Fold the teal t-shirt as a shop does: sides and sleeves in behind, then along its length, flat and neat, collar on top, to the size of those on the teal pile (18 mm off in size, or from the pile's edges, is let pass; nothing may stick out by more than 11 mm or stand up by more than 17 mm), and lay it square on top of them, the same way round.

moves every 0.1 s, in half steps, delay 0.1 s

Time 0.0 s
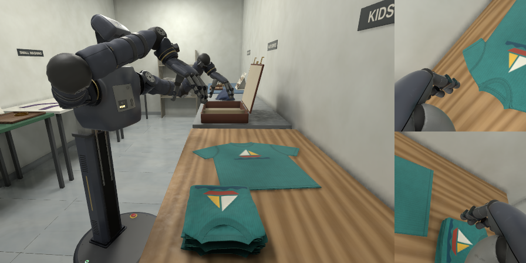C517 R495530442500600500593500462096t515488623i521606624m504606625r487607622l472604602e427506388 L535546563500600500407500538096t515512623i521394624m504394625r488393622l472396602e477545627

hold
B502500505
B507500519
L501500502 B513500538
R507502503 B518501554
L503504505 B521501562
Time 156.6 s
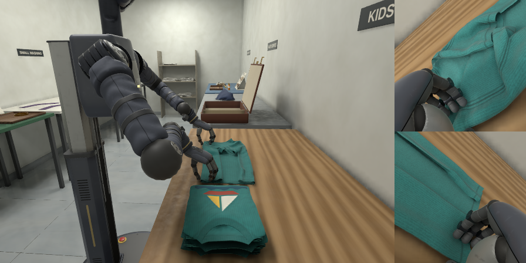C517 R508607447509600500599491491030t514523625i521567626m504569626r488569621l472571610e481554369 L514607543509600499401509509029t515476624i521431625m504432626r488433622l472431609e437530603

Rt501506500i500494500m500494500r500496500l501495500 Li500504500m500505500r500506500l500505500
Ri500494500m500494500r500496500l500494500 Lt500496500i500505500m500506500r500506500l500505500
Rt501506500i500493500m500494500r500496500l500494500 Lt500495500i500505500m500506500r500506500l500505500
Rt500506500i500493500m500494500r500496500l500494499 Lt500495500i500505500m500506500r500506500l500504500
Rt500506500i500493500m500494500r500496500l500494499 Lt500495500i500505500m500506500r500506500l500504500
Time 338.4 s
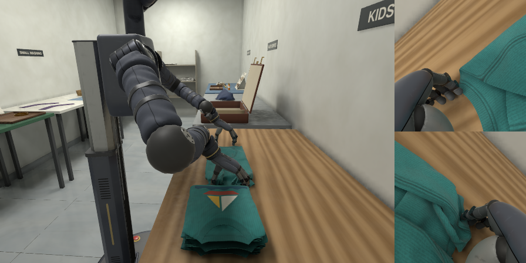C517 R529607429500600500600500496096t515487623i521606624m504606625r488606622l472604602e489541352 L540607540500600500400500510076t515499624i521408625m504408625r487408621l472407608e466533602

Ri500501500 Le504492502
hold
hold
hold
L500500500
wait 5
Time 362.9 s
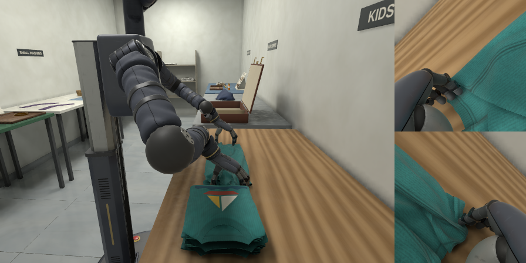C517 R529607429501600500600499496096t515487623i521595627m504606625r488606622l472604602e489541352 L539607540500600504400500509073t513496624i521408625m504408625r487407621l472406607e467533602

hold
Ri499500500
hold
hold
Ri500498501
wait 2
Lt500501500i500496500m500496500r500496500l500497499
Ri500499500 Lm500493500r500494500l500495498
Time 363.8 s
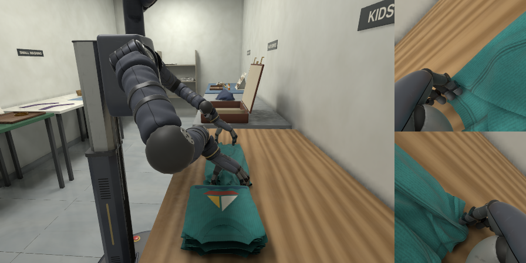C517 R529607429501600500600499496096t515487623i520596627m504606625r488606622l472604602e489541352 L539607540500600504400500509073t513496624i521408625m504408625r487407621l472406607e467533602

Ri501500500 Li500496500
Ri500501500 Li500496500
Ri500501500
Li500499500
hold
Ri500501499
hold
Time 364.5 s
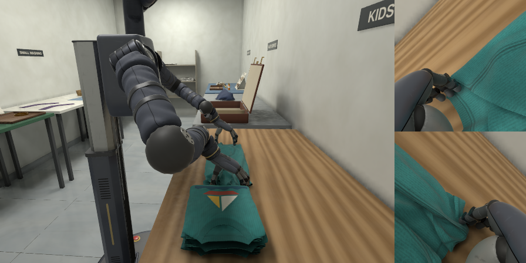C517 R529607429501600500600499496096t515487623i521598626m504606625r488606622l472604602e489541352 L539607540500600504400500509080t513497624i521402626m504402625r487402621l472401605e467533602

Ri500502499
Ri500501500
Ri500499501
Ri500498501
hold
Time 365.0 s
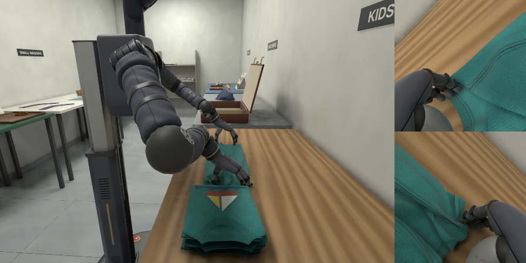C517 R529607429501600500600499496096t515487623i521599626m504606625r488606622l472604602e489541352 L539607540500600504400500509080t513497624i521402626m504402625r487402621l472401605e467533602

R500498500i500498500
R500486500500498500500
R502476499500494500500
R502466499500490500500i501503500 L500500500
R500462500500488500500i501507499
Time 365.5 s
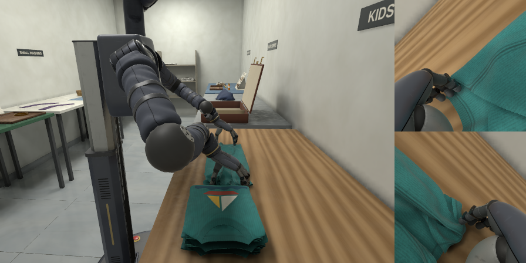C517 R529603429500600500600500499096t515487623i521597626m504606625r488606622l472604602e489539351 L540607540500600504400500509080t513497624i521402626m504402625r487402621l472401605e467533602

R500464500500484500500i500507498
R500474500501484502500
R500486500500490500500i500503499
hold
hold
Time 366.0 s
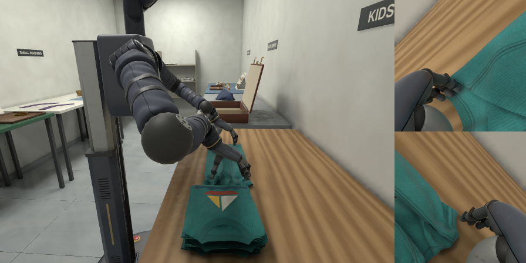C517 R529597429501600500599499510096t515487623i521605625m504606625r488606622l472604602e488534348 L540607540500600504400500509080t513497624i521402626m504402625r487402621l472401605e467533602

hold
R500490500501484502500t500511502i500495501m500495500r500495500l500497502
R498478501501468502500t500518502i500488501m500488500r500488500l500491505
R498474501500462500500t500516501i500487501m500488500r500488500e492452479
R498478501500462500500t500511500i500488500m500488500r500488500l500491504
